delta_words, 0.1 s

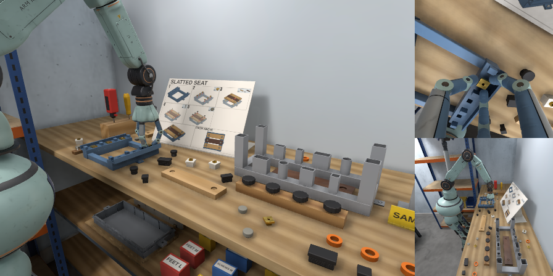R -228 306 900, 0 100 0, 79 0 -61, 25, tips 0 -21 146, 18 10 146, -18 10 146. Base. Camera 354, 0 30 95, 100 2 0

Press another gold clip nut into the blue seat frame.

R right 0 open 4t500500500i504501501m499501500
